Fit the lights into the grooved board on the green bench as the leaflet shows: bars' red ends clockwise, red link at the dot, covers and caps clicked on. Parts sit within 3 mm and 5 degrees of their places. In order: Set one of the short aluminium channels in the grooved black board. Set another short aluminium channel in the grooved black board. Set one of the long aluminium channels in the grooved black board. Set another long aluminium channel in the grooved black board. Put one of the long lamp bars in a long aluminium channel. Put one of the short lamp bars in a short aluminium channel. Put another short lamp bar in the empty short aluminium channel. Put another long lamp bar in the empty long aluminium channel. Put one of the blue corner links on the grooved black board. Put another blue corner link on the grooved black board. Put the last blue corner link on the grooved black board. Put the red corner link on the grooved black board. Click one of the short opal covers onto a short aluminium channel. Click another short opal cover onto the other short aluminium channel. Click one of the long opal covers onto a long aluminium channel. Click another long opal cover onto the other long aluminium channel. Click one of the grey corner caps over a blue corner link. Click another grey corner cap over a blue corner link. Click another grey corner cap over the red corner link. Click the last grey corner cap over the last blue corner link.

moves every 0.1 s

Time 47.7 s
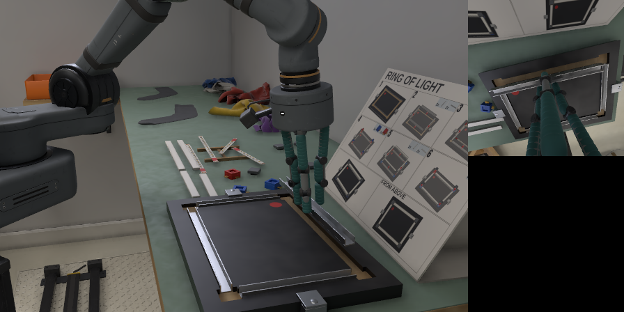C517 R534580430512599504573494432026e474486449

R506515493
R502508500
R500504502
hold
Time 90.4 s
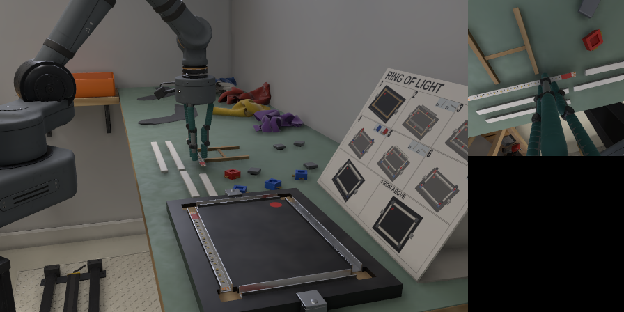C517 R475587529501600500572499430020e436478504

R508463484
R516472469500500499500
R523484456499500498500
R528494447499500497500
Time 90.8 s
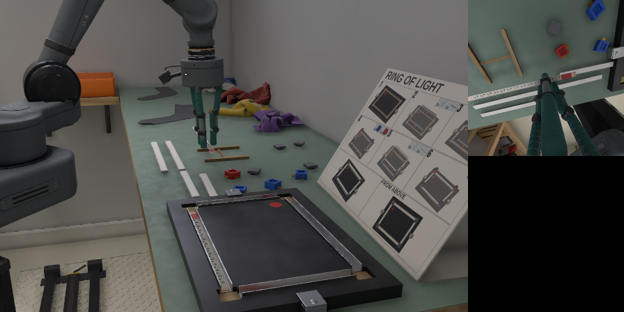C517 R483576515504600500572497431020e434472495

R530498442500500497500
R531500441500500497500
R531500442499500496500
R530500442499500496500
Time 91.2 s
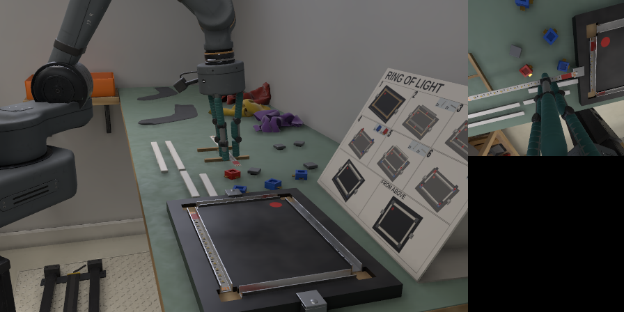C517 R498576489509600501572494431020e440471484

R529500442499500496500
R530500442499500496500
R531500442499500496500
R530500443499499496500
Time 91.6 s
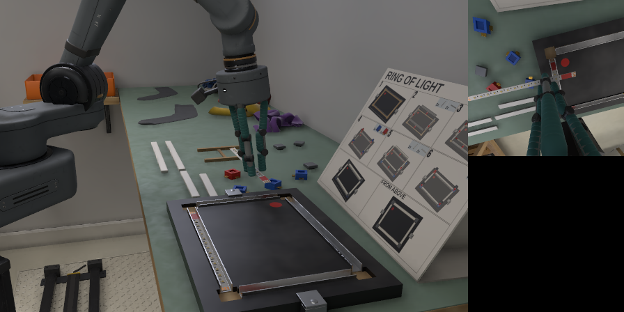C517 R512576464514599500572490431020e450472472

R530500442499499496500e521508472
R530500442500500496500
R530500442500500496500
R530500443500500495500
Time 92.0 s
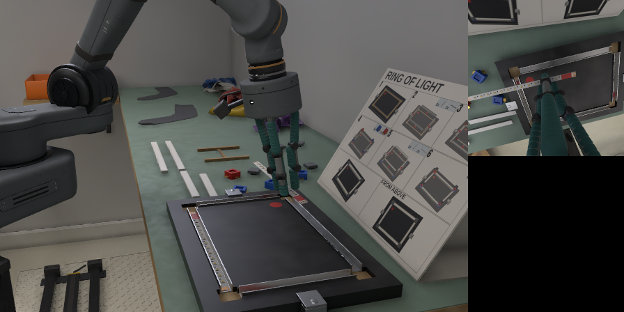C517 R525576439519598501572487432020e461476459

R530500442499500495500
R529502446499500496500
R526505452500500496500
R519510465500500496500
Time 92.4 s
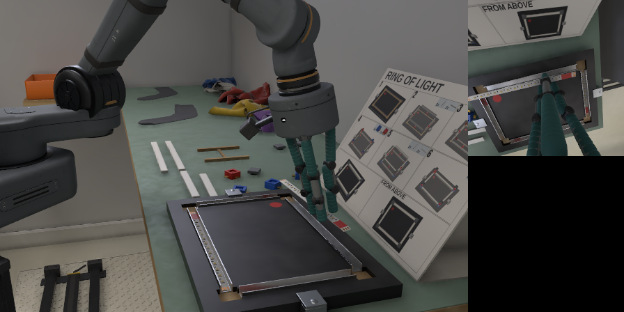C517 R537577419523597501572484432020e472481443

R512512478
R505511491
R502508499
hold
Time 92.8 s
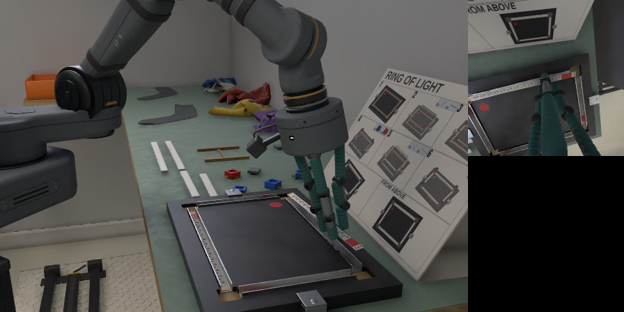C517 R540582413525597501571482432020e475485439

hold
R499500501
hold
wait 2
R500502500
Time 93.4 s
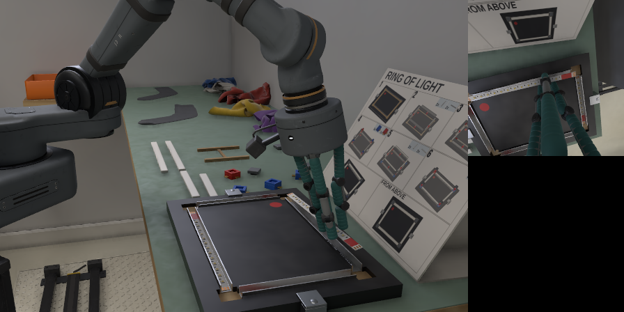C517 R540582414525597501571482432020e475485439

R499504500
R499504500
R500504500
R500503500
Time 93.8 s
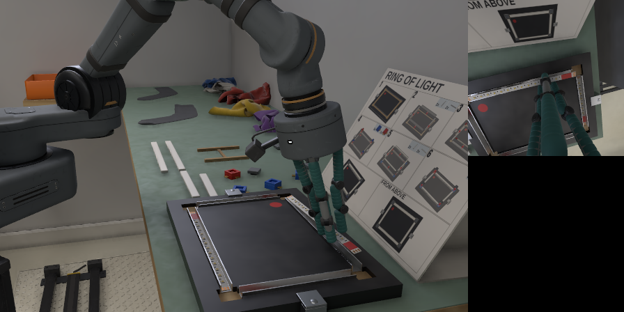C517 R540584413525597501571482432020e475485439

R499502500500500501500
R500502501499500507500
R502503501497501513500
R503504500495501515500
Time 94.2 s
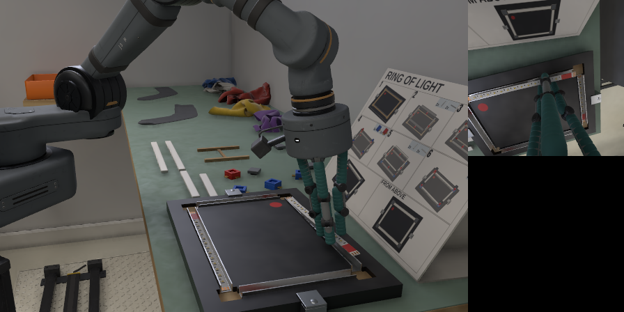C517 R540585414515599498572488432020e480488438

R502505500496501514500
R500503500498501508500
R500501499499500503500
hold
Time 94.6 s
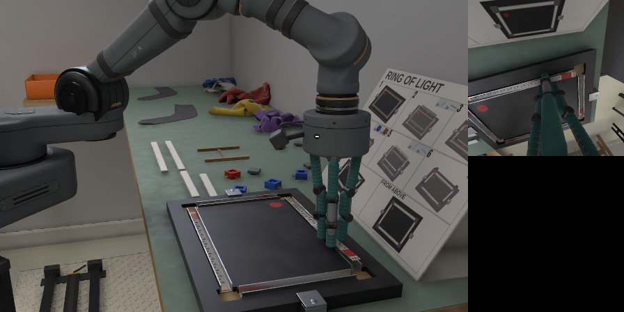C517 R540586414501600494573495432020e487493438

hold
R501500500500500499510
R500500500500500500508
hold
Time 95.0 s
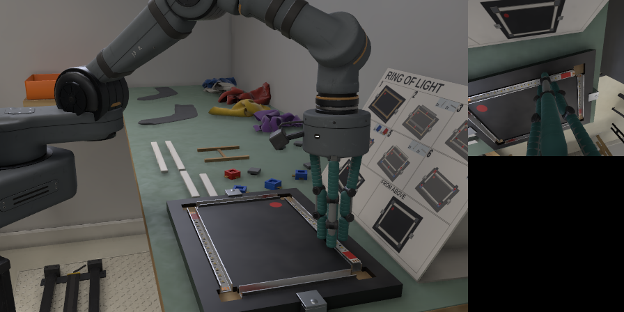C517 R540586414502600494573494432023e487492438

hold
hold
hold
R500489500
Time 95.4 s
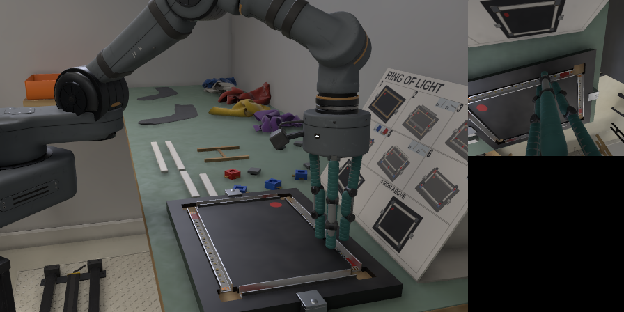C517 R540586414501600494573495432028e487493438

R500479501500500499515
R499477507500501500500
R496482516
R494489530501502500500
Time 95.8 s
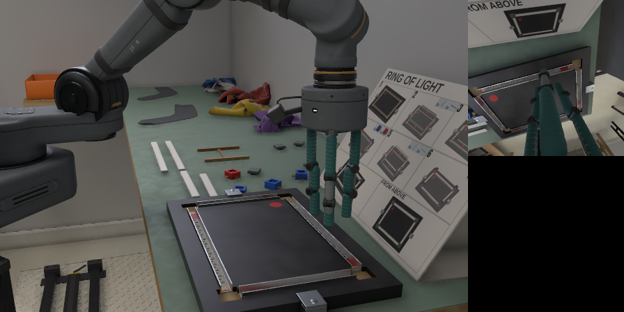C517 R539577418502600494572494431043e484488441

R492495543501503500500
R490498552501503501500
R489500555502503501500
R489501555502504500500
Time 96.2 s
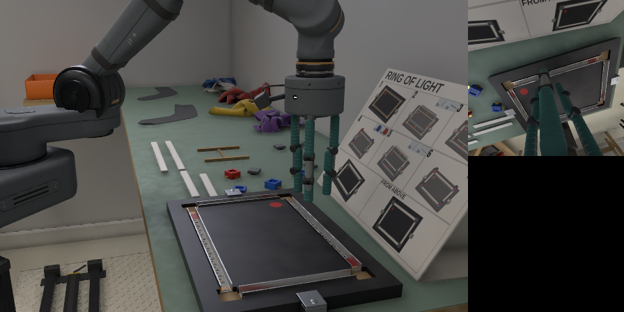C517 R534576441502600496569496427043e479484453

R488500556502504500500
R488500556502503501500
R489500556502503501500
R489500556502503501500
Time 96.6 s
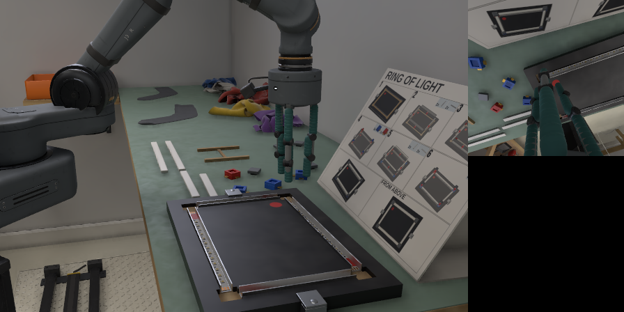C517 R528576465501600498565498424043e473482467

R490500554501503501500
R490504552501503501500
R491510547502503500500
R493517534502503500500
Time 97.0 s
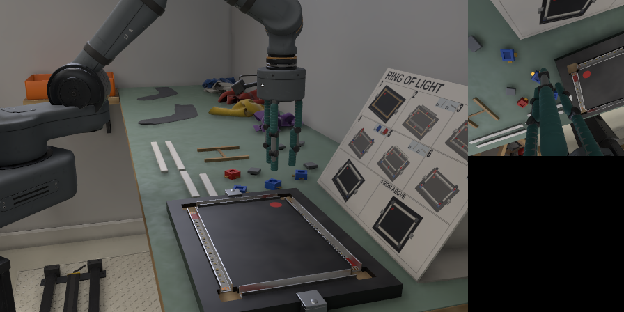C517 R524579487500600499561499421043e469482479

R495521521
R499517509
R500509502
R500503500
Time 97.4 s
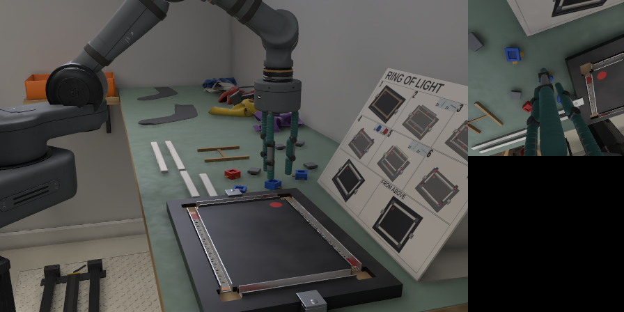C517 R523585490500600500560500420043e470485482

hold
hold
R500506500
R499512500
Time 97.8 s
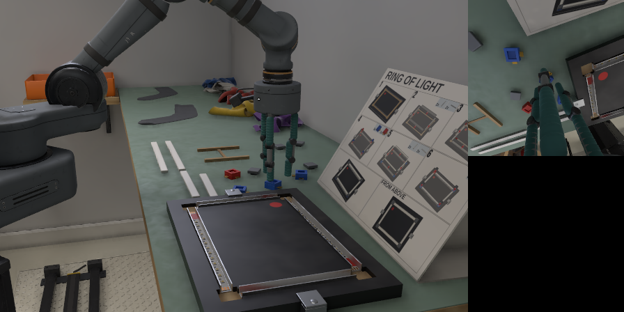C517 R523587490500600500560500420043e471485482

R499512500
R500509500e501506503
R500505500
R500503500
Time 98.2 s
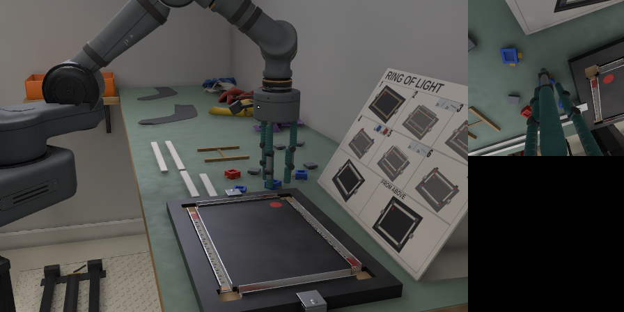C517 R522590490500600500560500420043e471487483

hold
hold
R500500500500500500480
hold
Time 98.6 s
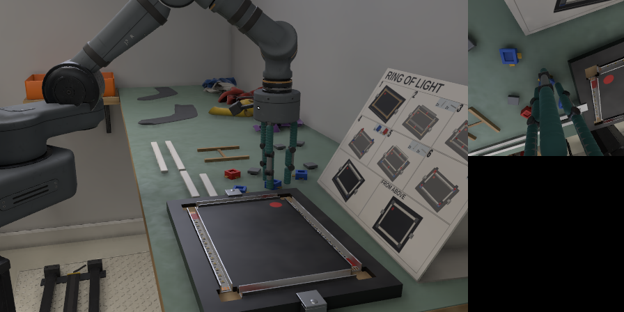C517 R522591490500600500560500420041e472487483

hold
hold
hold
hold
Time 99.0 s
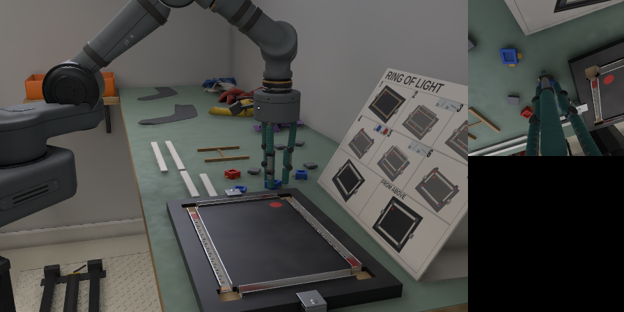C517 R523591490500600500560500420033e472487483

hold
hold
R500489500
R499477499
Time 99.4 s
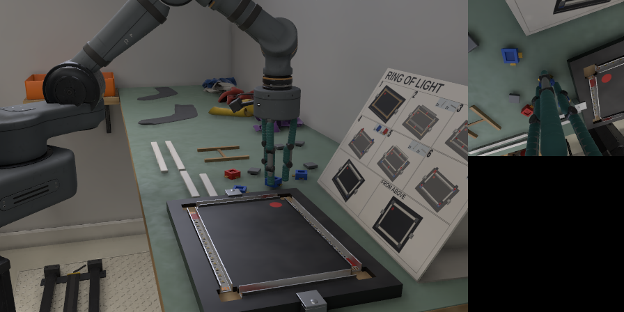C517 R523587490500600500560500420032e471487483

R498470493500498500500
R496469483499496501500
R493478467499492501500
R490490453499489501500
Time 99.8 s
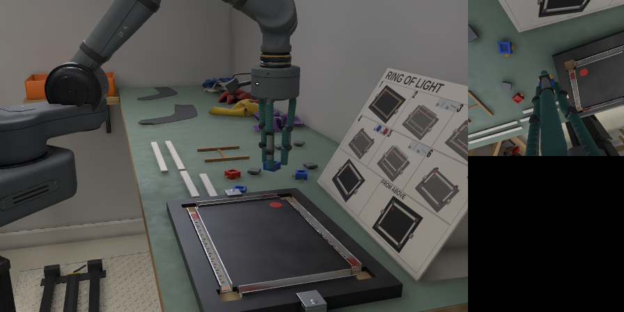C517 R520576480500600499567499426032e466480478

R487497443499487502500
R486499440498486502500
R486500439498485502500
R486500439498485502500
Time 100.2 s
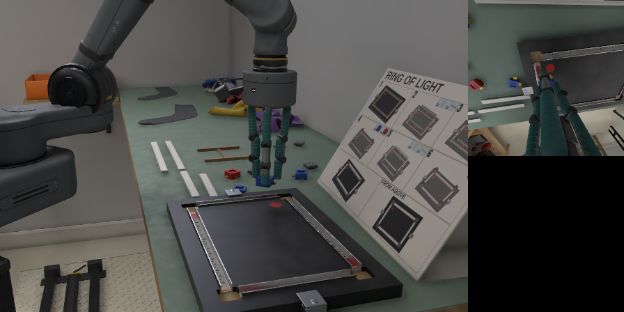C517 R515576453499600498582500443032e464476465

R486500439498485502500
R486500439498485502500
R486500439498485502500
R486500439498485502500
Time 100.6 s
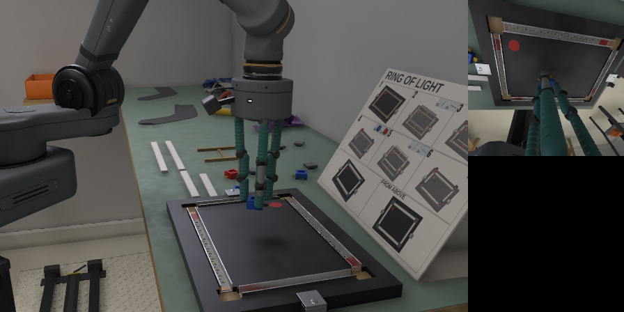C517 R510576427497600495593501463032e464474452

R486500440498485502500
R486500440499485502500
R486500439499485502500
R486501439499485501500
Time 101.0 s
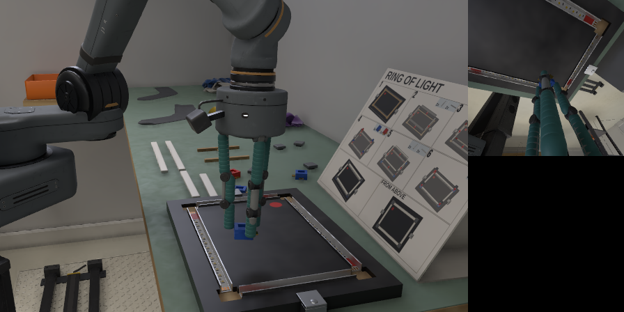C517 R504576400496600494599503485032e465475437

R487503443498486501500
R488506449498487502500
R491512464499491502500
R495516477499495501500e504510485
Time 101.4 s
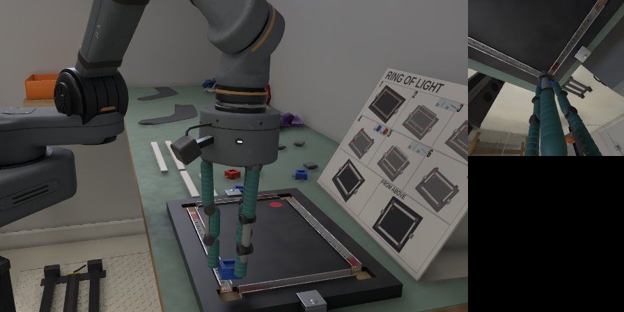C517 R501579381495600492600506501032e466478423

R498514490499497500500e503508495
R500508498
hold
R500501500
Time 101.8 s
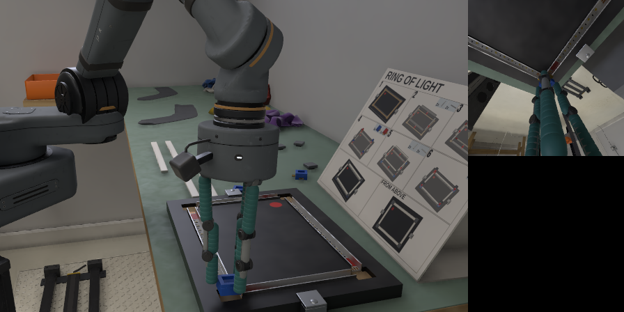C517 R500583379495599491600506503032e468480421

hold
hold
R500500501
R500502502
R500504503500499501500
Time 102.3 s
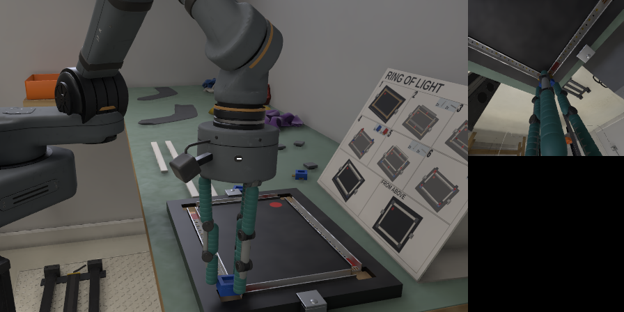C517 R500584379495599491600506503032e468480421

R500505503
R501504502
hold
R501501501
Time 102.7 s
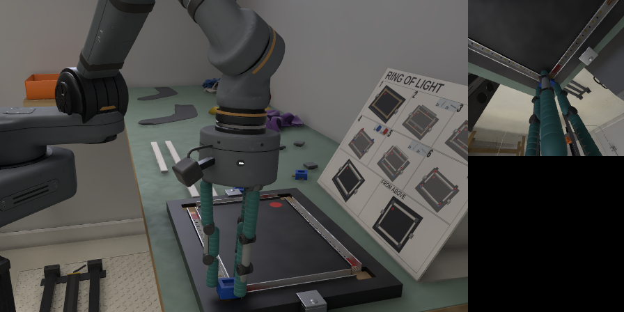C517 R500585380494599491600506504032e469481421

R501502501
R500503501503500498500
R499504499505500497500
R499505499507500496500
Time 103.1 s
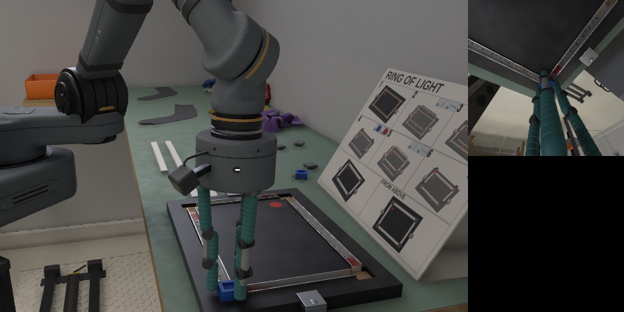C517 R500587380497600496600503505032e468481419

R499504499506500497500
hold
hold
R500500500
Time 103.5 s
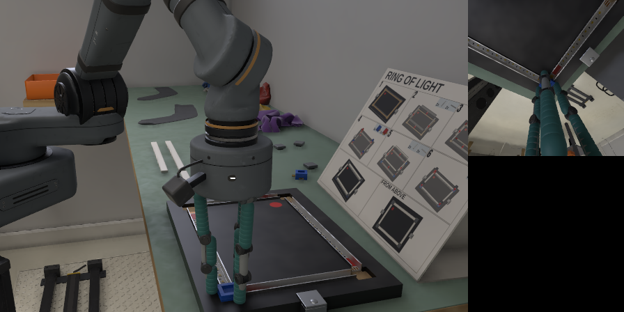C517 R500587380499600500600501505032e468481416

hold
R500500500500500500511
hold
hold
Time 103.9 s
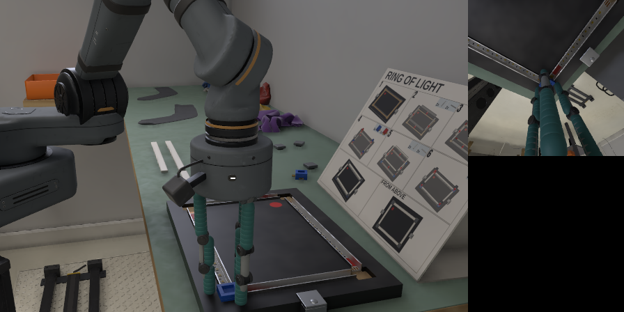C517 R500587380499600500600501505042e468481416

hold
hold
hold
R500489500
R500479501
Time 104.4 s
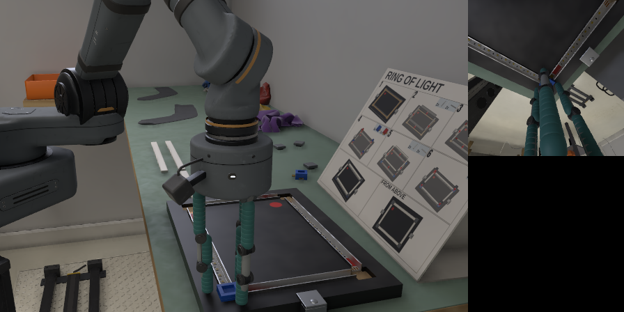C517 R500587380499600500600501505043e467481417

R503475507500499500500
R506478517500497500500
R511486533500495500500
R516494548501493500500
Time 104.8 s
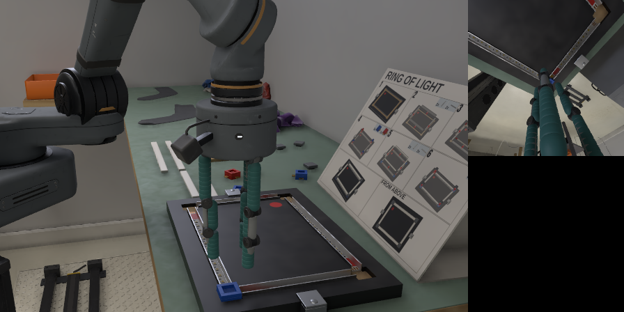C517 R502576387499600500600501509043e465476424

R520498556500492500500
R521500559500492500500
R521500562501491500500
R521500562501491500500
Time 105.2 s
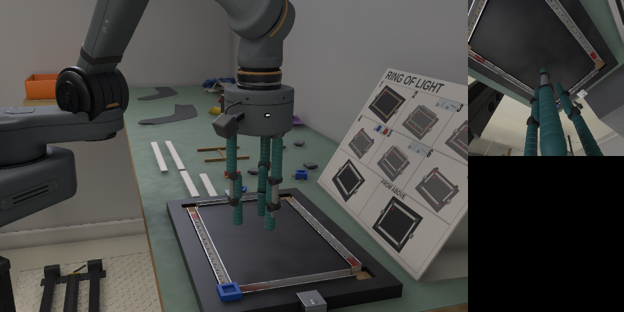C517 R511576413500600500598500521043e466475440

R521500561500491500500
R521500561500491500500
R521500561501491500500
R522500562501491500500
